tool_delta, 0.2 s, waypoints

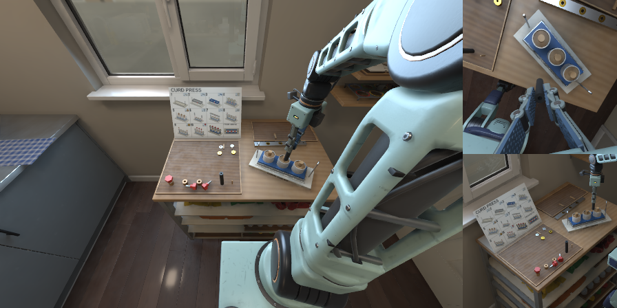R 231 426 411, 0 100 0, 81 0 58, 17. Base. Camera 1561, 0 76 65, 100 0 0

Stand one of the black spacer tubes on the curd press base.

R474545493500500500492 B500500500
